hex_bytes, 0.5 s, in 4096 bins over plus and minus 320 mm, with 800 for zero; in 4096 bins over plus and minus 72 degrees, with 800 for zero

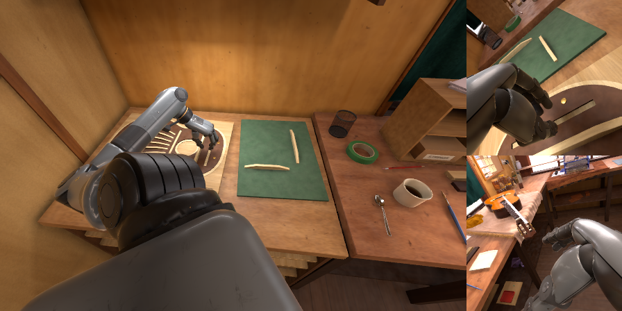R 522 232 -287, 14 65 75, 98 3 -21, 96, tips 17 -13 122, 29 106 123, 6 107 125, -18 107 121. L -110 546 540, 4 100 1, -100 4 5, 18, tips 17 -29 124, 25 -64 125, 6 -64 125, -13 -40 66. Base. Head 62 48. Camera 1477, 0 75 67, 100 0 0

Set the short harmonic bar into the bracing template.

8008008008008008000008008008008008008008008008008008008007D15FA80C7FA7D64E8CDF800800800800800800800800800800800800800800800800800
